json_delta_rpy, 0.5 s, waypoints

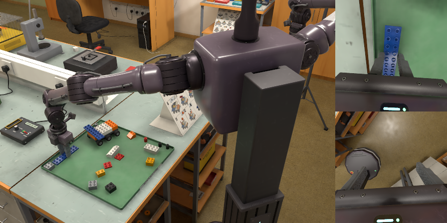R 389 -474 303, 0 0 -100, 0 -100 0, 110. L 433 610 24, 0 0 -100, -78 -62 -1, 30. Base. Camera -724 498 970, 78 -25 -57, -32 -95 -3

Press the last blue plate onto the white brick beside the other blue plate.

{"right": {"position": {"x": -0.2, "y": 0.0, "z": 0.0}, "rotation": {"roll": 0.0, "pitch": -0.1, "yaw": 0.0}}, "left": {"position": {"x": 0.5, "y": -0.8, "z": 15.4}, "rotation": {"roll": 0.0, "pitch": 0.0, "yaw": 0.3}, "grip": 0.00}, "base": {"forward": -0.1, "left": 0.1, "turn_left": 0.0}}
